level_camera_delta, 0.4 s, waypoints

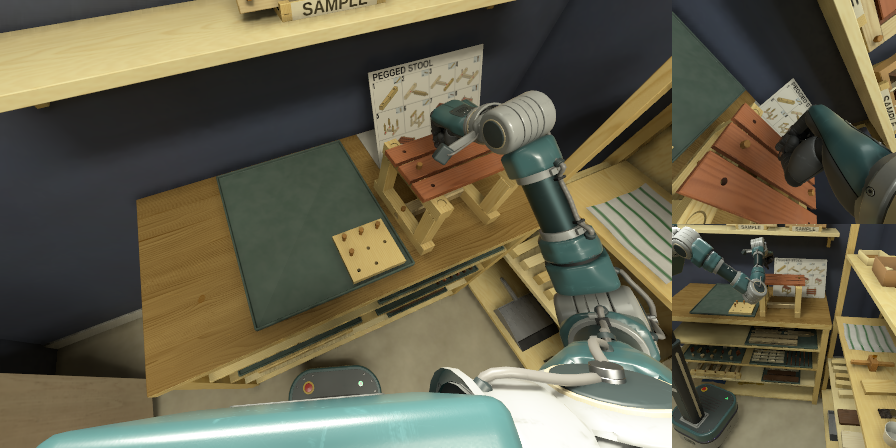R 231 434 473, 15 95 29, -44 -20 88, 0, tips 21 44 80, 18 47 124, 6 44 74, -10 40 66, -22 39 60. Base. Head -4 59. Camera 1585, 0 86 51, 100 0 0

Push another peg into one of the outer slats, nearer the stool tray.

R385488445499485474500t500500500i499501500m500500500r500500500l500500500 B500500500
